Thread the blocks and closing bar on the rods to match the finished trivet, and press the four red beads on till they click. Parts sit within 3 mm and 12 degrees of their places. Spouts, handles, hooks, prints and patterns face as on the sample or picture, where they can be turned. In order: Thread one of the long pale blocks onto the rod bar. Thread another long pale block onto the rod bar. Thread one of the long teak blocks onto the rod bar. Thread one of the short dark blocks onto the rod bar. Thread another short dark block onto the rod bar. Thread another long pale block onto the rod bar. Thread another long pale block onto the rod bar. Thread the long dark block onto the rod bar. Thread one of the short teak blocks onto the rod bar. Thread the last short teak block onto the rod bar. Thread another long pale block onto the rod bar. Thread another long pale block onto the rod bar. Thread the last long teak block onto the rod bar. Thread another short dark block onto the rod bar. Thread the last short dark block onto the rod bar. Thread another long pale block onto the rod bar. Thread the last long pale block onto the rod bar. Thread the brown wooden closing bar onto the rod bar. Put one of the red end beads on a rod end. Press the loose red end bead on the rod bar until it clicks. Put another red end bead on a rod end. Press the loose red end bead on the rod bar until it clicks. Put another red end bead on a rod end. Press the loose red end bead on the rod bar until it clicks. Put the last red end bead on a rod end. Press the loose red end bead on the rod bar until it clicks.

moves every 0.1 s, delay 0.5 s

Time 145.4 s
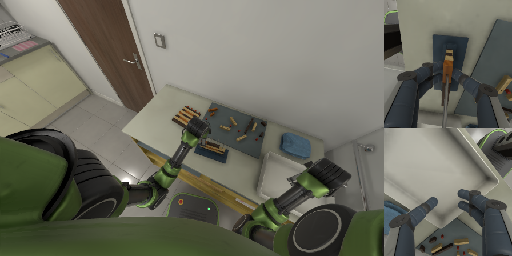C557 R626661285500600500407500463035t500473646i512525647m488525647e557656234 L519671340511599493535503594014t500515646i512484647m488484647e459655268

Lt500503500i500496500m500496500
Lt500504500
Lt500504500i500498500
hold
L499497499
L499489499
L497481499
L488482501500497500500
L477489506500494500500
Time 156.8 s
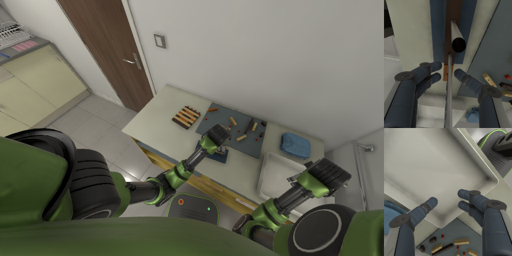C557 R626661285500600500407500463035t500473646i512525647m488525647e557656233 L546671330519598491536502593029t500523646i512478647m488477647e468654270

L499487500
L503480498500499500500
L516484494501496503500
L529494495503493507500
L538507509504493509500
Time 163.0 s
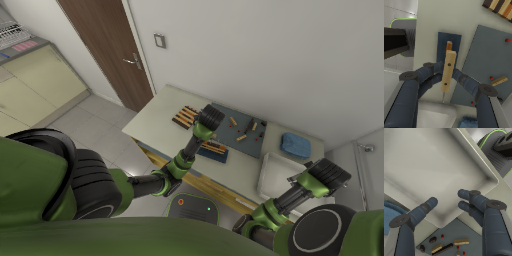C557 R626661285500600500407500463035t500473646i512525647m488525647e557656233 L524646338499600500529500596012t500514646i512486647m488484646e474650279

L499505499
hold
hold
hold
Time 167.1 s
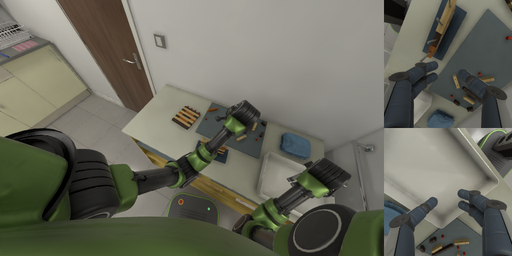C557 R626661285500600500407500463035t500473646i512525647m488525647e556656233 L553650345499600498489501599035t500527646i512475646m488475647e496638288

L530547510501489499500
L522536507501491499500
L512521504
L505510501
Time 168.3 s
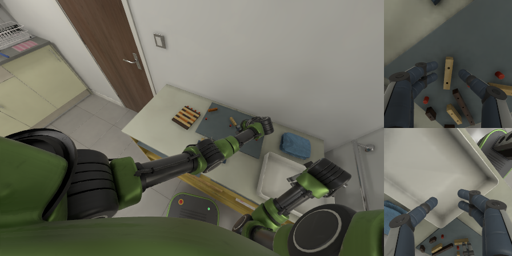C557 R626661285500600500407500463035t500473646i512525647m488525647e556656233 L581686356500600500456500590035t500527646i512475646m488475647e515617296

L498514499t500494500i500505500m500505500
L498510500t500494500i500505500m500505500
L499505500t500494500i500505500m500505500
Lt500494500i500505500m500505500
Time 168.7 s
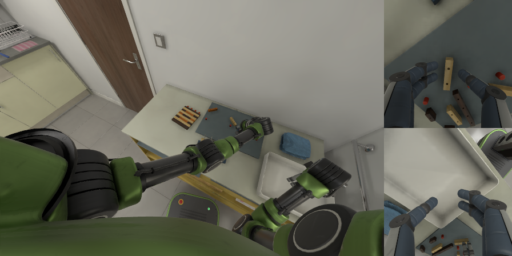C557 R626661285500600500407500463035t500473646i512525647m488525647e556656233 L581688356500600500456500590030t500524646i512477646m488477647e515617296

Lt500494500i500505500m500505500
Lt500499500i500505500m500505500
Lt500496498i500502499m500502499
Lt500494497i500503498m500503498
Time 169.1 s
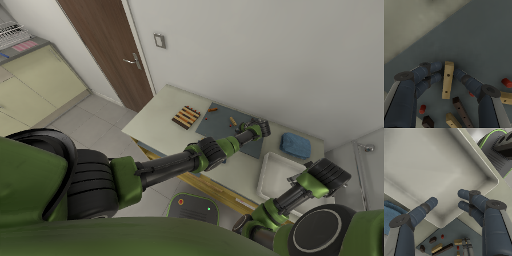C557 R626661285500600500407500463035t500473646i512525647m488525647e556656233 L581693356500600499455500590017t500517646i512483646m488483647e517614297

hold
Lt500495498
L498497499
L498488499
L497476499
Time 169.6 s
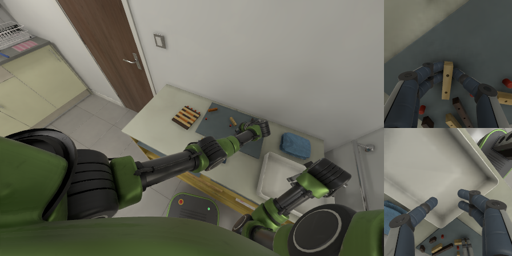C557 R626661285500600500407500463035t500473646i512525647m488525647e556656233 L581693356500600500455500590012t500514646i512485647m488485647e517614297

L492461497500503500500
L486451494500507500500
L476446489500512500500
L465443486500517500500
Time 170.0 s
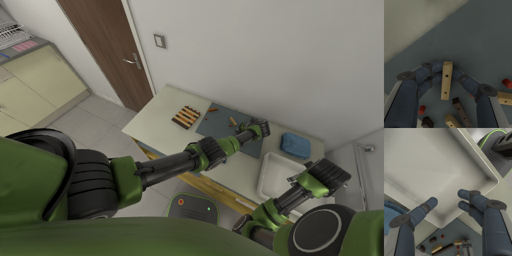C557 R626661285500600500407500463035t500473646i512525647m488525647e556656233 L581692356500600500455500590012t500513645i512484646m488485647e516615297

L456443482500522500500
L452444481500524500500
L449446479500526501500
L448449477500527501500
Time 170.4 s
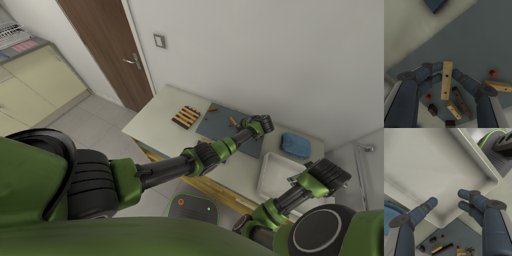C557 R626661285500600500407500463035t500473646i512525647m488525647e556656233 L578679355500600500460500592012t500513645i512484646m488485647e512622294

L445457473499528501500
L443467469499529501500
L448480469500526501500
L459492473500521500500
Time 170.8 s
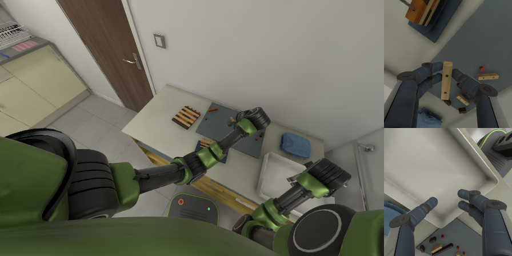C557 R626661285500600500407500463035t500473646i512525647m488525647e556656233 L562657348501600500489500599012t500513645i512484646m488485647e497637287

L473500481500513500500
L487501490
hold
L499500499
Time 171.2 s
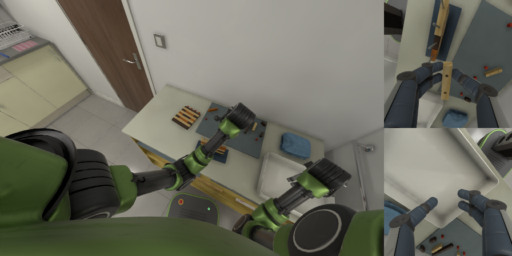C557 R626661285500600500407500463035t500473646i512525647m488525647e556656233 L543644338500600500522500597012t500513645i512484646m488485647e486645283

hold
hold
hold
L499500499500501500500
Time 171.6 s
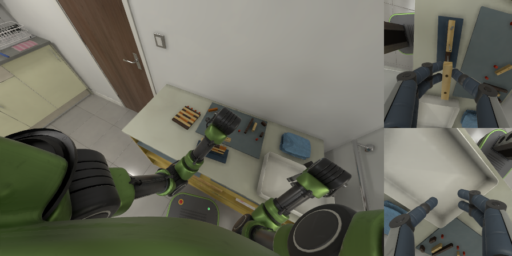C557 R626661285500600500407500463035t500473646i512525647m488525647e557656234 L536644333500600500533500594012t500513645i512484646m488485647e481648279

L499502500498501501500
L500504501497502501500
L500505501
L499505500
L499505499
L498505499
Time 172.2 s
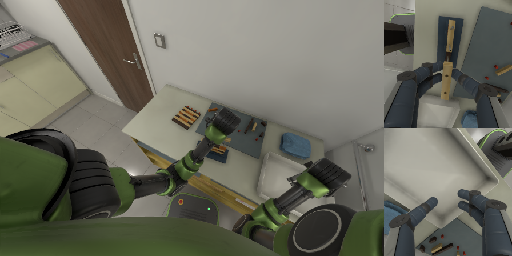C557 R626661285500600500407500463035t500473646i512525647m488525647e557656233 L536644333500600500534500594012t500513645i512484646m488485647e481648280

L499505499
L499504499
hold
hold
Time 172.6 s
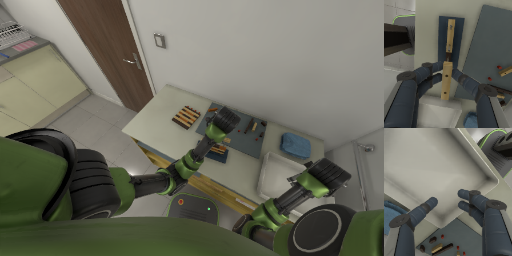C557 R626661285500600500407500463035t500473646i512525647m488525647e556656233 L537646334499600497535503594012t500513645i512484646m488485647e480648280

hold
L499510499500500499500
L500522499499500498500
L499534499499499497500
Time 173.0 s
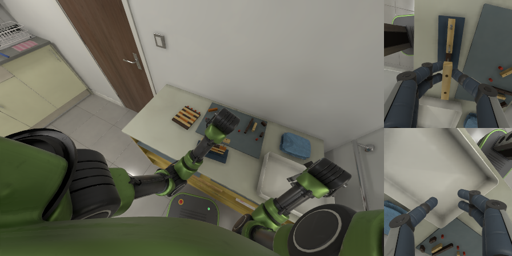C557 R626661285500600500407500463035t500473646i512525647m488525647e557656233 L537648334499600497535503594012t500513645i512484646m488485647e479649279

L499539499499499497500
L499537499499500497500
L499531499499500497500
L499519499
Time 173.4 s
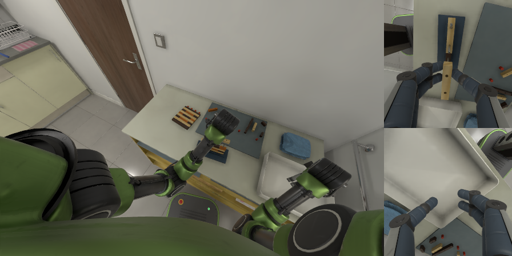C557 R626661285500600500407500463035t500473646i512525647m488525647e556656233 L537652334500600497535503594012t500513645i512484646m488485647e477650278

hold
hold
hold
Lt500498499i500503499
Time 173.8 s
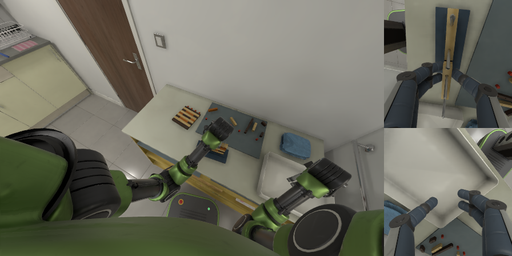C557 R626661285500600500407500463035t500473646i512525647m488525647e557656233 L537665333503600495535503594012t500513645i512484646m488485647e471652273

Lt500499500i500501500m500501500
Lt500501500i500499500m500499500
Lt500502500i500498500m500498500
Lt500503500i500496500m500496500
Lt500504500i500495500m500495500
Lt500511500i500491500m500491500
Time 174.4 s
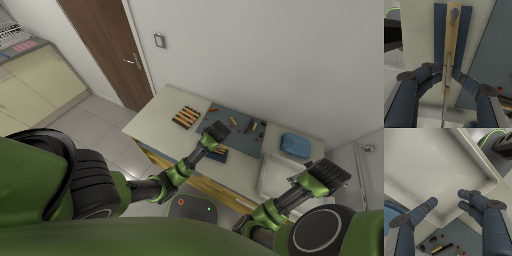C557 R626661285500600500407500463035t500473646i512525647m488525647e557656233 L537667333504600495535503594014t500514646i512484646m488484647e470653273

Li500494500m500494500
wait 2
L499498499
L499489499
L498476499
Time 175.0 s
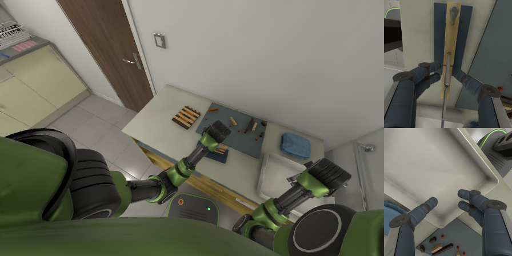C557 R626661285500600500407500463035t500473646i512525647m488525647e557656233 L537667333504600495535503594028t500522646i512477646m488477647e470653273

L497458499500499499500
L494446501499497498500
L491446510499493496500
L489456523499490494500
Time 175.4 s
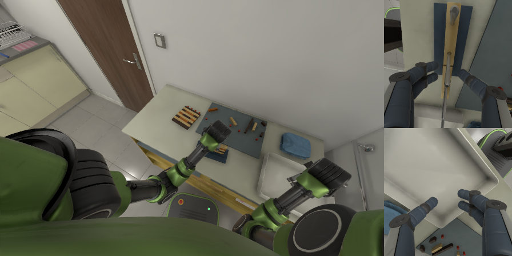C557 R626661285500600500407500463035t500473646i512525647m488525647e557656233 L537667333504600495535503594035t500527646i512475646m488475647e470653273

L491475542499487493500
L494491557499486493500
L498504566499487495500
L500511569500488495500
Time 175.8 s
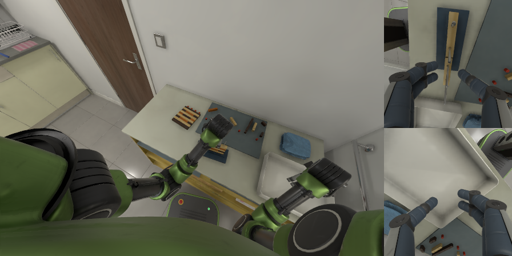C557 R626661285500600500407500463035t500473646i512525647m488525647e557656233 L536652334506600495533503595035t500527646i512475646m488475647e476650279

L502517569501488496500
L502522567501489496500
L503527565501489496500
L502532563502489496500
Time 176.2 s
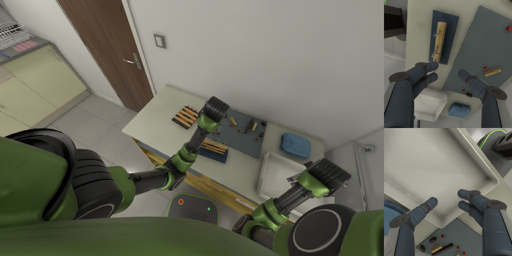C557 R626661285500600500407500463035t500473646i512525647m488525647e557656233 L534644349515599495518502598035t500527646i512475646m488475647e479646289

L502537561502489496500
L502541558502490496500
L501545555502490495500
L501547553502490495500
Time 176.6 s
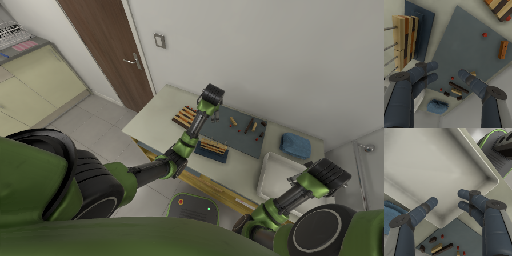C557 R626661285500600500407500463035t500473646i512525647m488525647e556656233 L534650374520598497504502600035t500527646i512475646m488475647e480640300

L501548551503490496500
L501545549503491496500
L501537540502493497500
L500527529502494498500
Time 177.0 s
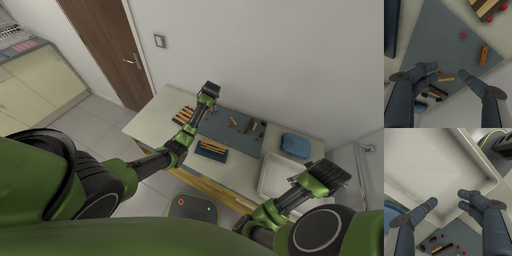C557 R626661285500600500407500463035t500473646i512525647m488525647e556656233 L535663396525597500491502600035t500527646i512475646m488475647e481634309

L499515516
hold
L499501500
hold
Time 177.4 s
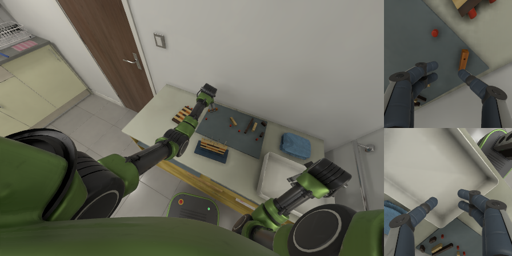C557 R626661285500600500407500463035t500473646i512525647m488525647e556656233 L536679415529596505480501598035t500527646i512475646m488475647e483624319

hold
hold
hold
L500499498
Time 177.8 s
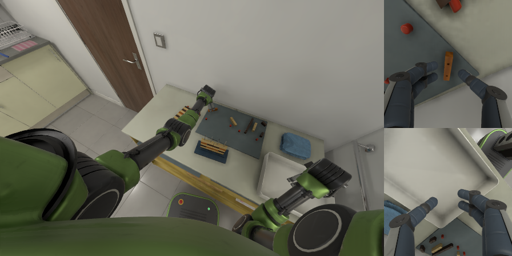C557 R626661284500600500407500463035t500473646i512525647m488525647e556656233 L536685421530595507476500597035t500527646i512475646m488475647e484619323

L500499498
hold
hold
L499507499500500499500t500496500i500504500m500505500
L498514499t500495500
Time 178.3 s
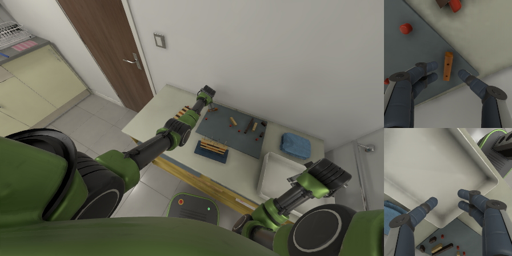C557 R626661284500600500407500463035t500473646i512525647m488525647e556656233 L536685421530595508476500597035t500527646i512475646m488475647e484619323

L498517499t500495500i500504500m500505500
L498514499t500495500i500504500m500506500
L499509499t500495500i500504500m500505500
L499505499t500495500i500504500m500506500
L499502499t500495500i500504500m500506500
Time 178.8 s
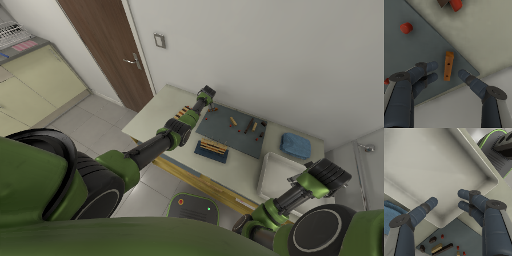C557 R626661285500600500407500463035t500473646i512525647m488525647e556656233 L536687420530595508476500597031t500525646i512477646m488477647e484619323

Lt500495500i500504500m500506500
Lt500497500i500504500m500501500
Lt500500499i500505500
Lt500497499i500501500m500504499
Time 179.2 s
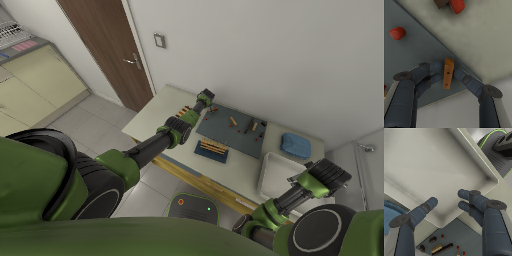C557 R626661284500600500407500463035t500473646i512525647m488525647e556656233 L536692421530595508476500597019t500518646i512481646m488483647e485617324

Lt500494498i500502499m500507498
Lm500506498
L499497498
L499487499i500503499
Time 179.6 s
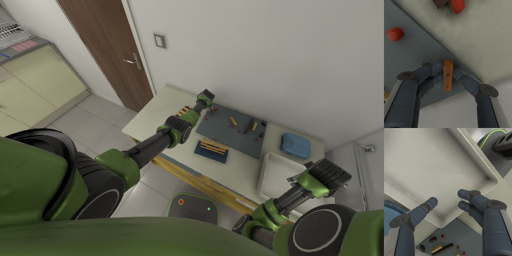C557 R626661285500600500407500463035t500473646i512525647m488525647e556656233 L536692421530595508476500597013t500515646i512485647m488486647e485617325

L499475497
L497461488500502500500
L496453476500505500500
L494451460500508500500
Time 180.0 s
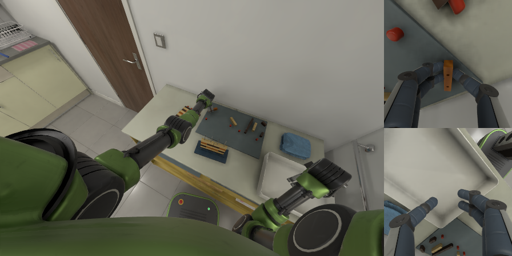C557 R626661284500600500407500463035t500473646i512525647m488525647e556656233 L536692421530595508476500597012t500515646i512485647m488487647e485617324

L493454448500511500500
L492458439499512500500
L492461435499513500500
L492463433499514500500
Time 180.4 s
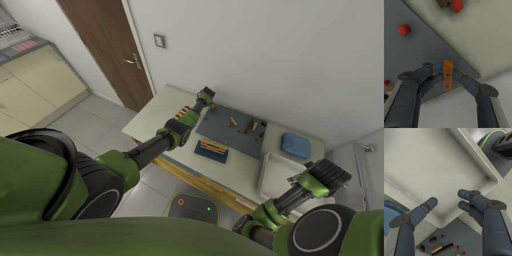C557 R626661284500600500407500463035t500473646i512525647m488525647e556656233 L536683418530595507477500597012t500515646i512485647m488487647e482624319

L492465433499514500500
L491466433499514500500
L491467432499514500500
L491469431499515501500
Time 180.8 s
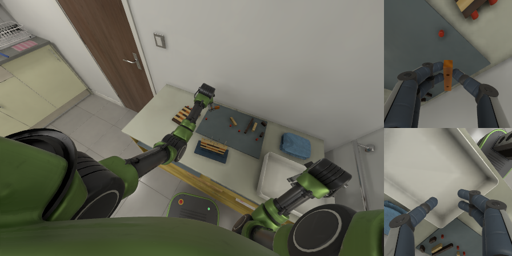C557 R626661285500600500407500463035t500473646i512525647m488525647e556656233 L534667401531595504489500599012t500515646i512485647m488487647e477637306

L491471430499515501500
L491477430499515500500
L491482430499515500500
L492490439499513500500
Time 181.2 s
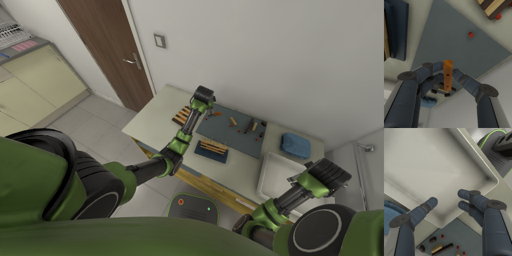C557 R626661285500600500407500463035t500473646i512525647m488525647e557656233 L531655377531595499505499600012t500515646i512485647m488487647e473645294

L493496453499510500500
L495500471
hold
hold
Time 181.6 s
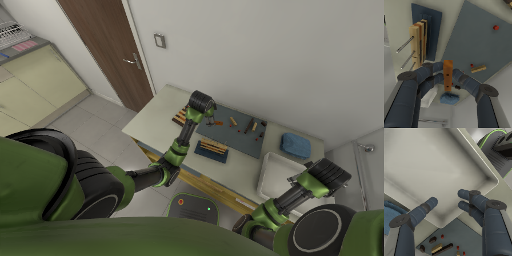C557 R626661285500600500407500463035t500473646i512525647m488525647e557656233 L529645352530595494523499597012t500515646i512485647m488487647e470650284

hold
hold
L499499499500501500500
L500500499500503500500
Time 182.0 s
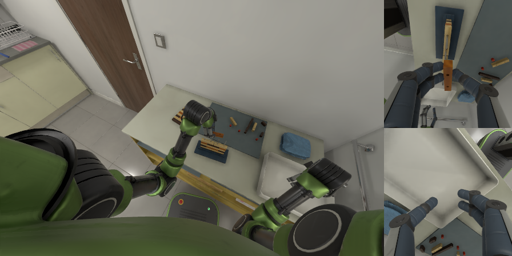C557 R626661285500600500407500463035t500473646i512525647m488525647e557656234 L527643337529595490533500594012t500515646i512485647m488487647e467652279

L500501499500505499500
L500502499500506499500
L500502500500506499500
L500503500500505500500
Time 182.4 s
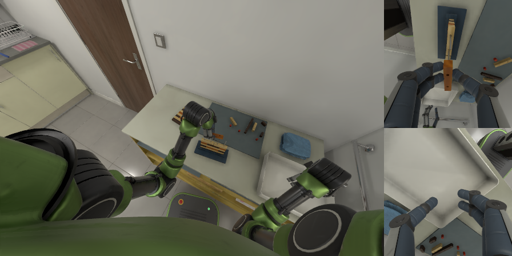C557 R626661285500600500407500463035t500473646i512525647m488525647e557656233 L527644337529595489534500594012t500515646i512485647m488487647e467652278

L500504499
L499505499
L499505499
L499505499
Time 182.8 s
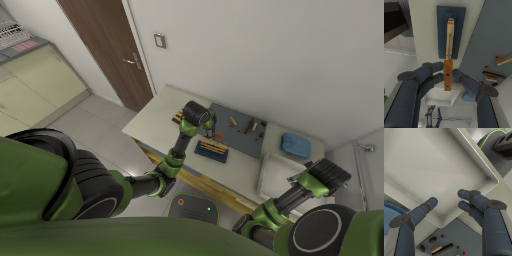C557 R626661285500600500407500463035t500473646i512525647m488525647e557656233 L527644337529595488539500592012t500515646i512485647m488487647e467652279

L499505499
hold
hold
hold
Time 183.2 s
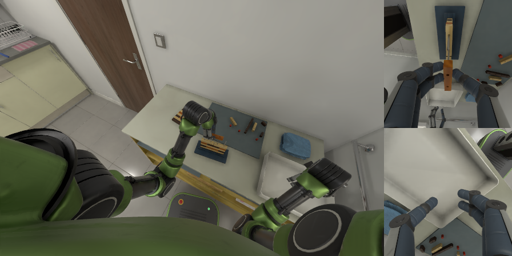C557 R626661285500600500407500463035t500473646i512525647m488525647e557656233 L527646337529595486542500591012t500515646i512485647m488487647e466652278

L499507499
L499516499
L499525499t500496499i500504498
L498530499
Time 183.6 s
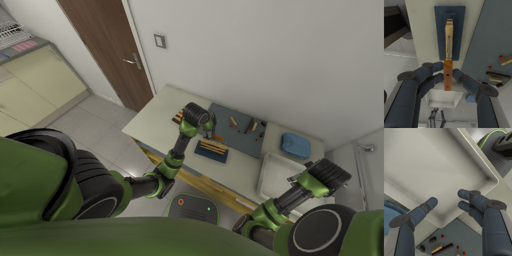C557 R626661285500600500407500463035t500473646i512525647m488525647e557656233 L527647337529595486542500591012t500515646i512485647m488487647e466653277

L498528499
L499523499499499500500
L499513499
hold
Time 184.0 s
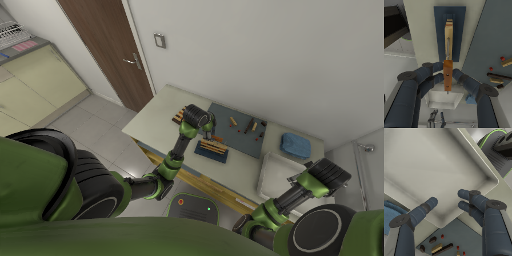C557 R626661285500600500407500463035t500473646i512525647m488525647e557656233 L527652337529595486542500591012t500515646i512485646m488487647e464654275

hold
hold
Lt500496499i500502499m500503499
Lt500499500i500501500m500501500
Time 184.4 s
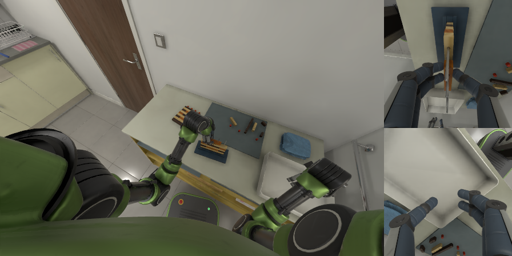C557 R626661285500600500407500463035t500473646i512525647m488525647e557656233 L527661337529595486542501591012t500515646i512486646m488487647e461655271

Lt500501500i500499500m500499500
Lt500502500i500498500m500498500
Lt500503500i500497500m500497500
Lt500504500i500495500m500496500
Lt500510499i500490500m500489499
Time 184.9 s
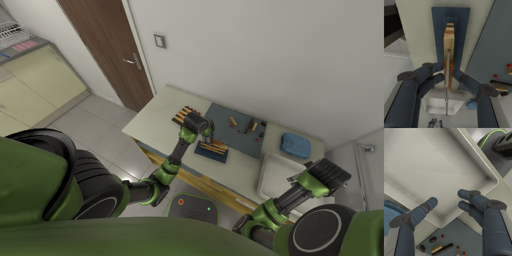C557 R626661285500600500407500463035t500473646i512525647m488525647e557656233 L527661337529595486541501591012t500515646i512485646m488487647e460655270

Li500493500
hold
Lt500502500m500497500
R499500501500501500500 L499498500i500499500
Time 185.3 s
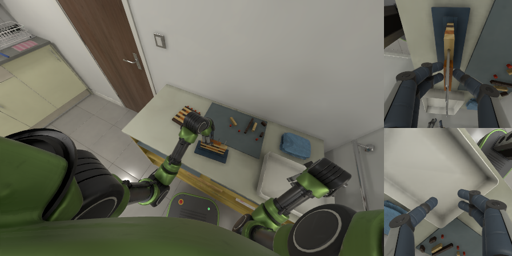C557 R626661285500600500407500463035t500473646i512525647m488525647e557656233 L527661337529595486541501591017t500518646i512483646m488485647e460655270

R499500511500504500500 L499490499
R499501524500508500500 L498482500
R500503542500514500500 L489481503501498501500
R501505556500519500500 L477486507502495503500
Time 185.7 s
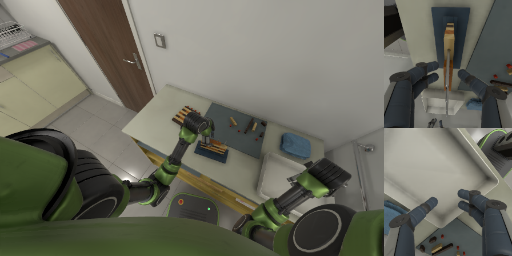C557 R626661285500600500407500463035t500473646i512525647m488525647e557656233 L527661337529595486541501591035t500527645i512475646m488475646e460655270

R501506566500523500500 L460494513502491505500
R500506570500524500500 L446501517503487507500
R499507570500524500500 L437505519503485508500
R498509570500524500500 L433507519503484510500
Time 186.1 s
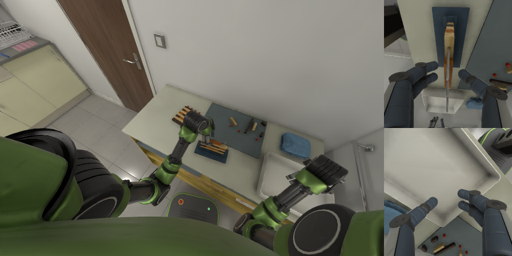C557 R626661290500600500405500469035t500473646i512525647m488525647e561656237 L527657337529595486541501591035t500527645i512475646m488475647e462654273

R498512569501525500500 L433507519503483511500
R498517568501525500500 L433508519503482512500
R497523565501524499500 L435508519502482512500
R496529563501523499500 L438508517501483512500
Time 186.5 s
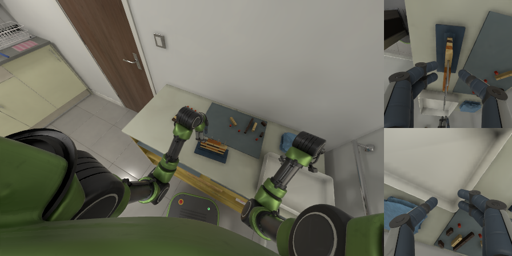C557 R626664313499600499400499496035t500473646i512525647m488525647e570654254 L512656342524597492530500595035t500527645i512475646m488475647e458655270

R494534559501522499500 L449506514501487510500
R495535555501521499500 L462504510501492508500
R495530543501517499500 L478502506500496505500
R497523531501513500500
